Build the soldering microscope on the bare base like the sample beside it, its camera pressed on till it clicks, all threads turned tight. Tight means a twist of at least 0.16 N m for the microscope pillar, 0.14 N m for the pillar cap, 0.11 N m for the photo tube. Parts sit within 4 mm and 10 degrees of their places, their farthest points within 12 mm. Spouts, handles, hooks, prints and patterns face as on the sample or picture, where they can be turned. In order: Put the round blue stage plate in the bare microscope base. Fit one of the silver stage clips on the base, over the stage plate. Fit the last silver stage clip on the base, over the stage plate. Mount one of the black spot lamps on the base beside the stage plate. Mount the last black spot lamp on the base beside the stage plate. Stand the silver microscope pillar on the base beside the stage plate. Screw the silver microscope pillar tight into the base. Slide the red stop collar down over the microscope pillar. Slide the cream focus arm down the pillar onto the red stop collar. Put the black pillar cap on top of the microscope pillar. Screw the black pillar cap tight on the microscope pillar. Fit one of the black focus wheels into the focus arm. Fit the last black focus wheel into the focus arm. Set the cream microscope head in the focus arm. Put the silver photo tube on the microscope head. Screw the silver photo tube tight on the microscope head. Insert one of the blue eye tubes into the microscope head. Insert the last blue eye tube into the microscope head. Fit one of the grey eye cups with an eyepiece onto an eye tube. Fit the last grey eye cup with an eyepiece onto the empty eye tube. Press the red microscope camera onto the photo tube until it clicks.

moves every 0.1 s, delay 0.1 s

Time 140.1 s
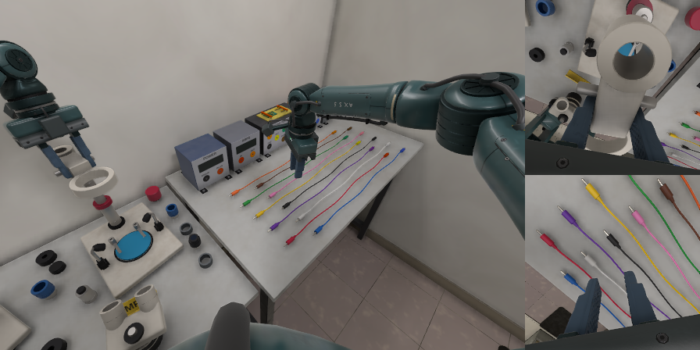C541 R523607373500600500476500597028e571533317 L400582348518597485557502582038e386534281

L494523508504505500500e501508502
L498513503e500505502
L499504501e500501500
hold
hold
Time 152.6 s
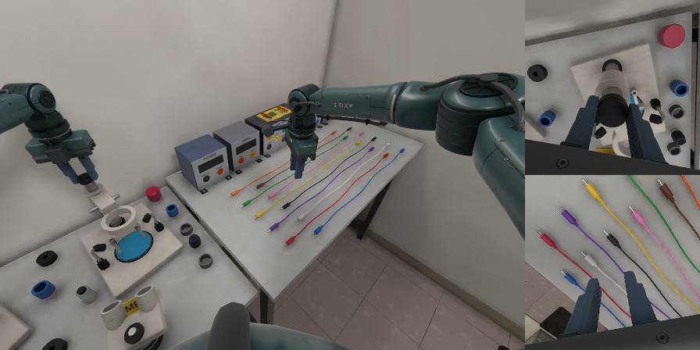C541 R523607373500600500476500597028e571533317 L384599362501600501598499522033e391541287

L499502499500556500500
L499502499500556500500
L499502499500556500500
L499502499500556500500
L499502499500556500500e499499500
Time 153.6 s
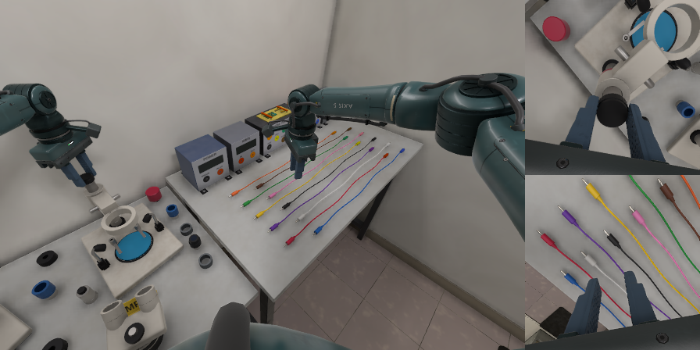C541 R523607373500600500476500597028e571533317 L384600362501600501480501402033e391542287

L499501500500555500500
L499501500500552500500
L499501500500534500500
hold
L499501500500502500500
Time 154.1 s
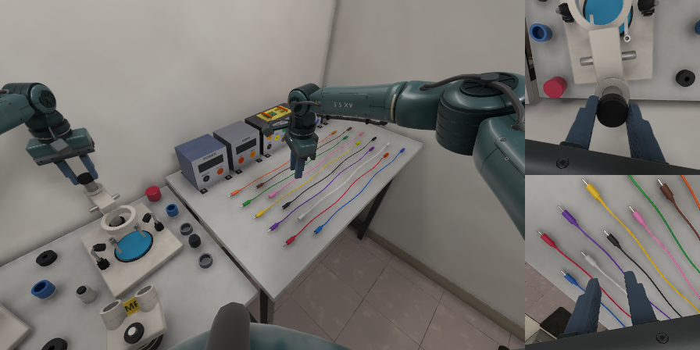C541 R523607373500600500476500597028e571533317 L384599362501600501412501453033e391542287

hold
L499501500500499500510
L499501501500492500508
L500501501501483500500
L501500500501466500500
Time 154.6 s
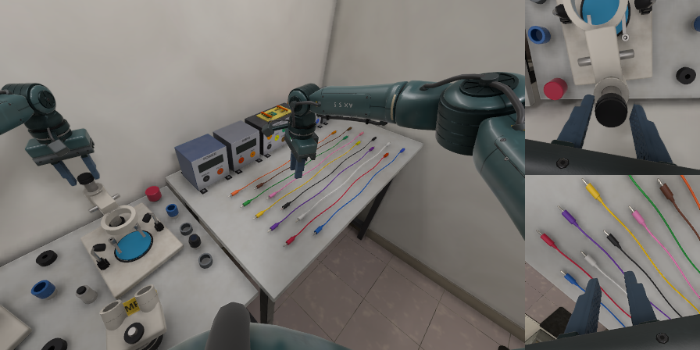C541 R523607373500600500476500597028e571533317 L384600362501600501413501450043e392542287

L500499500500451500500e499496499
L500500500500444500500
L501499501500443500500
L501500500500442499500
L500500500500442499500
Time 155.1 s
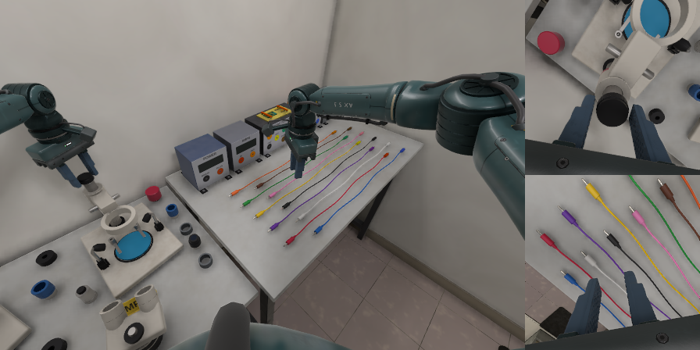C541 R523607373500600500476500597028e571533317 L384599362500600501477502403041e391541286

L499501500500442500500e500498501
L500500500499442500500
L501499500500442500500
L500500500500442500500
L499500500500442500500e499498500
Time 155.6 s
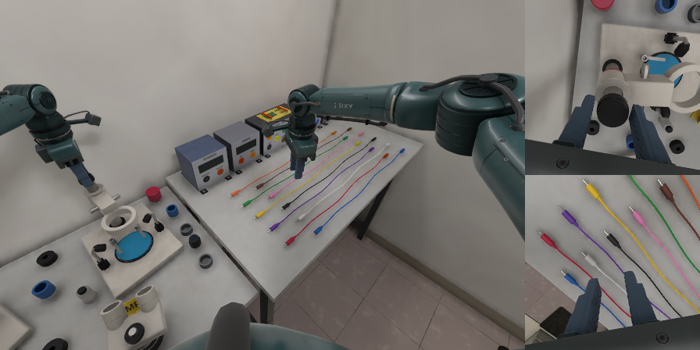C541 R523607373500600500476500597028e571533317 L384600362501600501572500431041e391542287

L500500500500442499500
L500500500500442500500
L500501499500442500500
Re500500500 L500500500500442500500e500497500
L500500500500442500500
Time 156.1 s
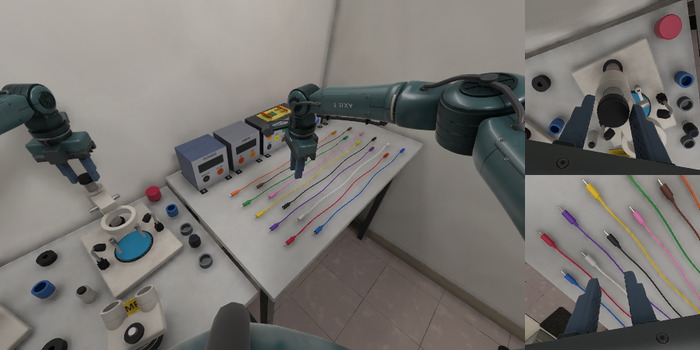C541 R523607373500600500476500597028e571533317 L384600362500600501596499527041e391542287

L501499501500442499500
L500501500500442499500
Re500501500 L499500500500442500500e500498500
L500500499500442500500
L501499500500442500500
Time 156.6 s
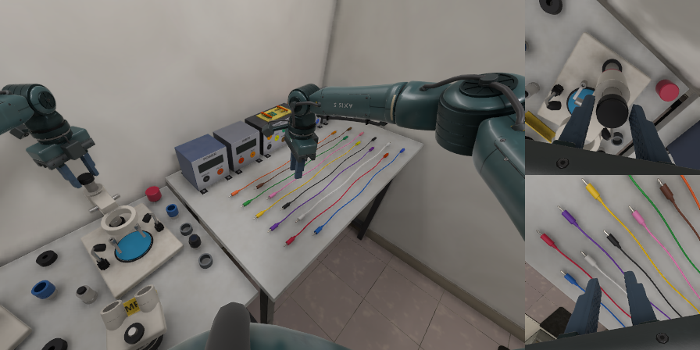C541 R523607373500600500476500597028e571533317 L384600362501600501525499597041e391541287

L500500500500442500500
Re500499500 L500500500500442500500e501497501
L500500500500445500500
L500500500500465500500
L500501500500486500500
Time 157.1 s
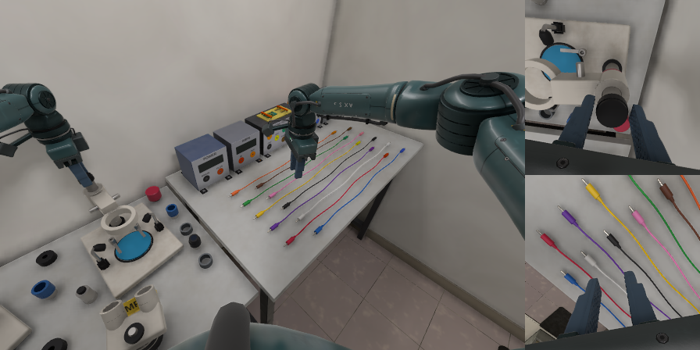C541 R523607373500600500476500597028e571533317 L384599362500600501431499572041e391540287

hold
hold
L499499500500508500460
L500500500500518500500
L500500500500535500500
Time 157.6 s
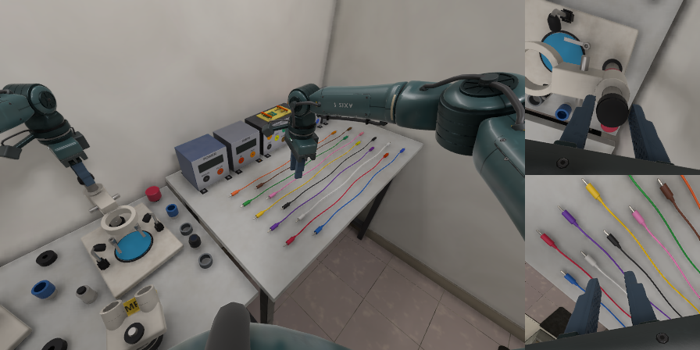C541 R523607373500600500476500597028e571533317 L384600362501600501427500568033e391540287

L500500500500549500500
Re500500500 L500500500500556500500e500499500
L500500500500558500500
L500500500500558500500
L500500500500558500500
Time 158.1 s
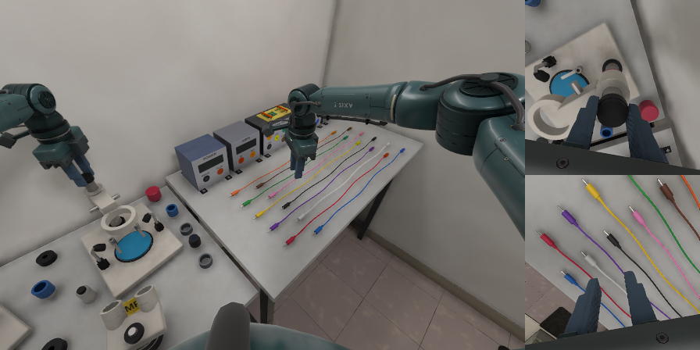C541 R523607373500600500476500597028e571533317 L384600362501600501508499600032e391541287

L500500500500558500500e500499501
L500500500500558500500
L500500500500558500500
L500500500500559500500
L500500500500559500500
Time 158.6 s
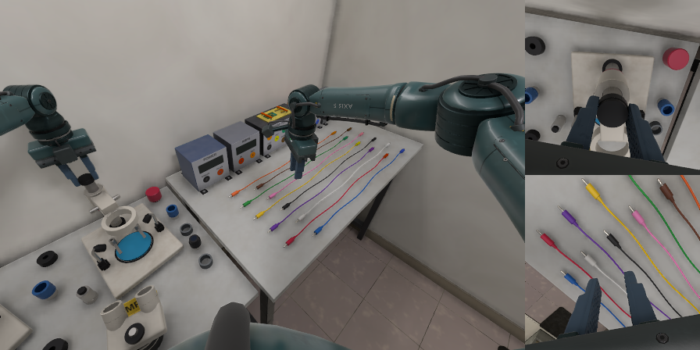C541 R523608373500600500476500597028e571533317 L384600362501600501590499544032e391542287

L500500500500558500500e499498500
L500500500500558500500
L500500500500558500500
L499500500500558500500
L499500500501558500500
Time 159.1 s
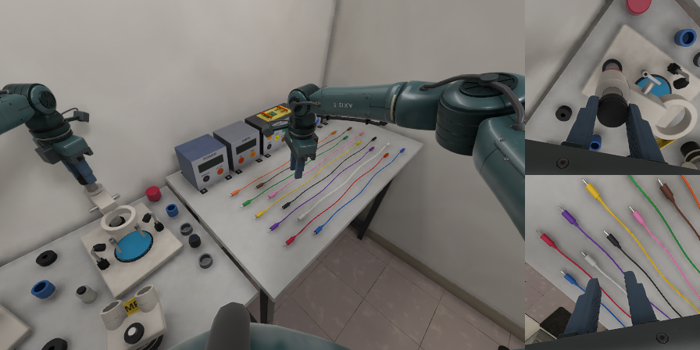C541 R523607373500600500475500597028e571533317 L384600362501600501583500445032e392542287

L499500500501558500500e498498499
L499500500500558500500
L499500500500558500500
L499500500501558500500
L499500500501558500500
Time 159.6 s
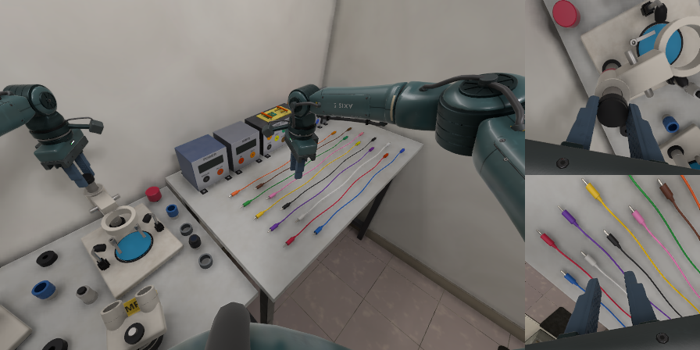C541 R523607373500600500476500597028e571533317 L384600362501600501505501400032e392542287

Re500501500 L499499500501558500500e499498499
L499499500501558500500
L499499500501554500500
L499499500501535500500
L500499500500514500500
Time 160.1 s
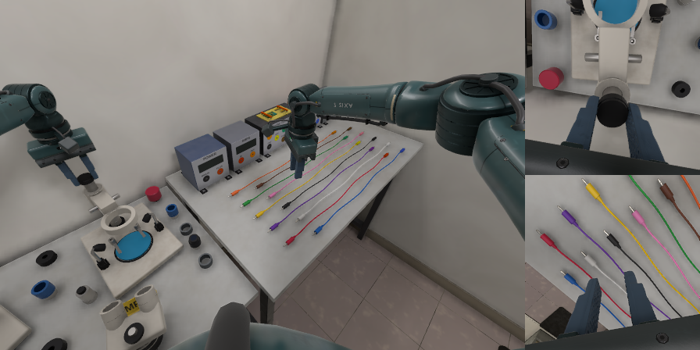C541 R523607373500600500476500597028e571533317 L384600362501600501418501443032e391542287

hold
hold
hold
hold
L499500500500492500510
L499500500500482500509
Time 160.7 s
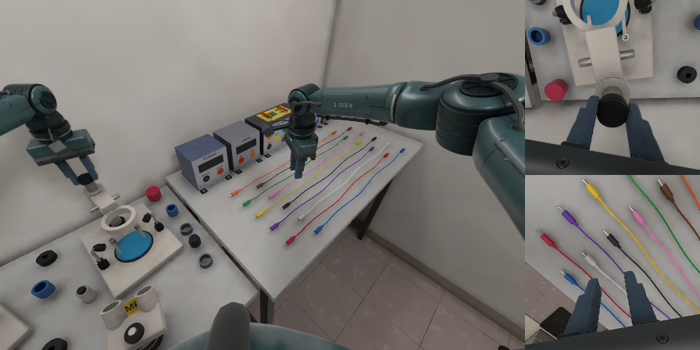C541 R523607373500600500476500597028e571533317 L384600362500600501411501454032e391542287

L500500500500466500500e499497499
L501501500500451500500
L500500500500444500500
L500500500500442500500
L500501500500442500500e499497500
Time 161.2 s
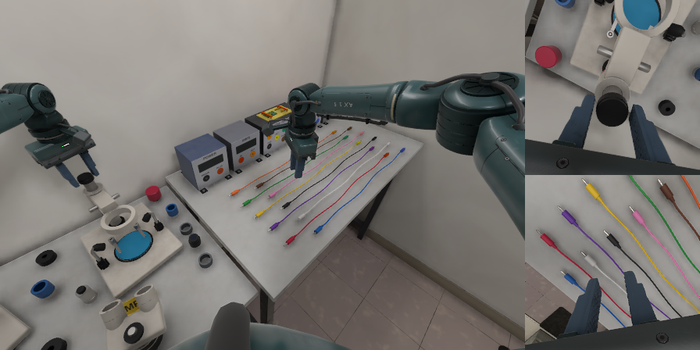C541 R523607373500600500476500597028e571533317 L384599362501600501467501405041e391542287

L500500500500442500500
L500499500500442500500
L500500500500442500500
L500501500500442500500
L500501500500442500500e499499499
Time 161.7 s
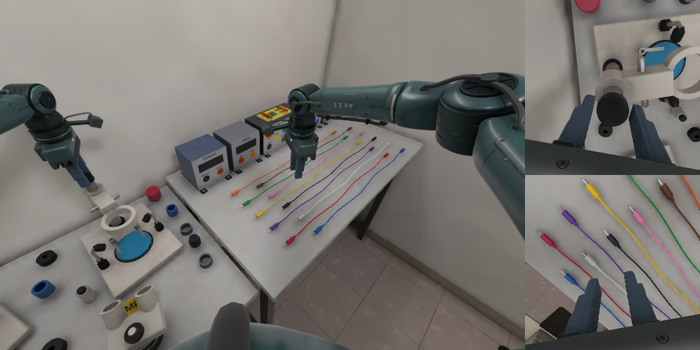C541 R523607373500600500476500597028e571533317 L384600362500600501557501418041e391541287

L500500500500442500500
L500499500500442500500
L500500500500442499500
L500500500500442499500e499498500
L500500500500442500500
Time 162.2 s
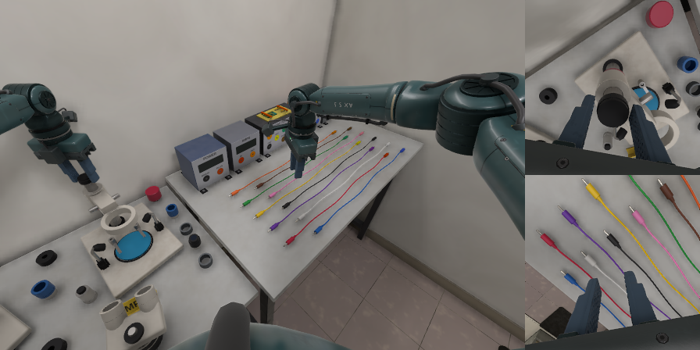C541 R523607373500600500476500597028e571533317 L384600362501600501598499517041e391541287

L500499500500442500500
L500501500500442500500
Re500500500 L500500500500442500500e500497500
L501500500500442500500
L500499500500442500500
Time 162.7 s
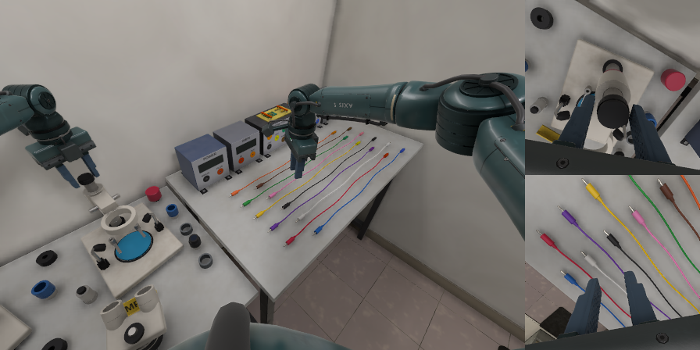C541 R523607373500600500476500597028e571533317 L384600362501600501535499594041e391541287

L500501500500442500500
Re500501500 L500500500500442500500e500498500
L500500500500442500500
L500499500500446500500
L500500500500465500500
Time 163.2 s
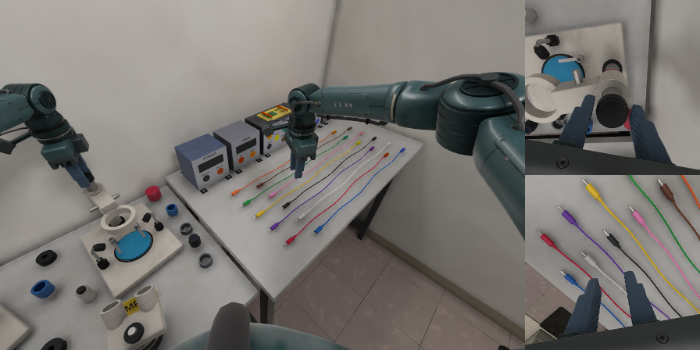C541 R523607373500600500475500597028e571533317 L384599362500600501446499584041e391540287

L500500500500486500500
hold
hold
L500500500500508500460
L500500500500518500500
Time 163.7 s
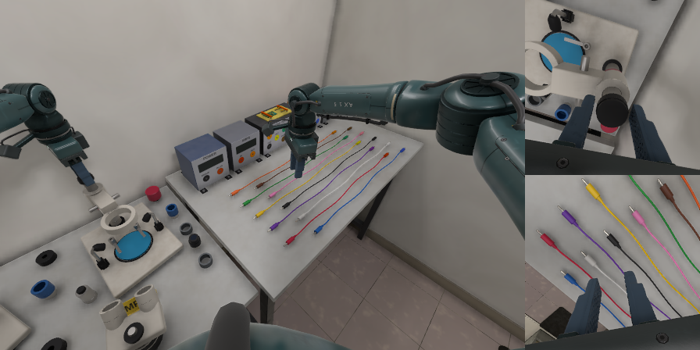C541 R523607373500600500476500597028e571533317 L384599362500600501422500563041e391540287

L500500500500534500500e501498499
L499500500500549500500
L500500500500557500500
L500500500500558500500
L500500500500558500500e499500500
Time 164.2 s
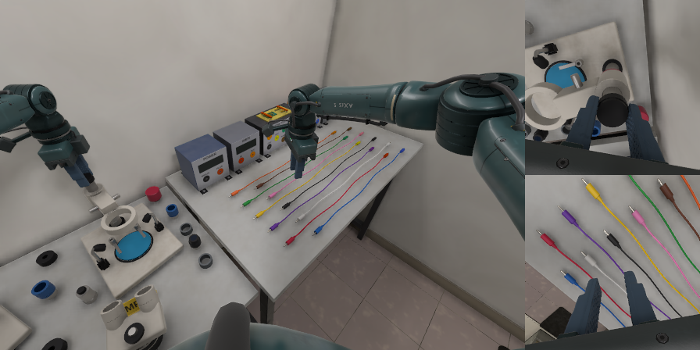C541 R523607373500600500476500597028e571533317 L384600362501600501487499599032e391541287

L500500500500558500500
L499500500500558500500
L500500500500558500500
L500500500500558500500e500499501
L500500500500558500500
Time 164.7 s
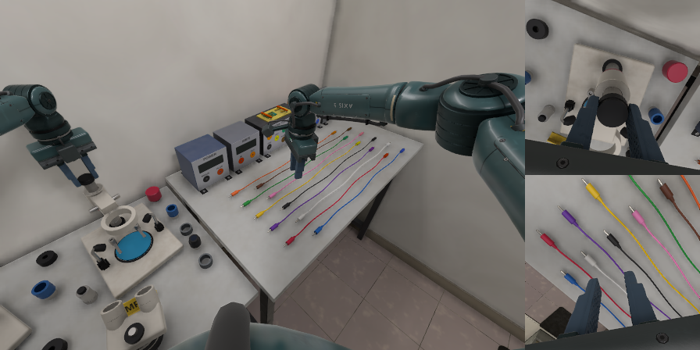C541 R523607373500600500476500597028e571533317 L384600362501600501579499562032e391542287

L500500500500558500500
L499500500500558500500
L499500500500558500500e499498501
L500500500500558500500
L500500500500558500500
